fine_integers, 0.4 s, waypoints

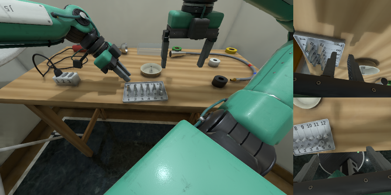R 267 -337 129, 1 1 -100, -62 -79 -1, 102. L 434 -241 43, -35 -45 -82, 79 -61 0, 24. Camera 114 -57 283, 53 -47 -71, -67 -75 0
26743,-33743,12913,-29582,10194,-76,10175,43441,-24058,4255,24828,12195,-7838,2394

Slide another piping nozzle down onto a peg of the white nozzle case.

25719,-35077,13323,-29646,10282,-39,11000,44997,-22140,10339,24840,12181,-7827,10384
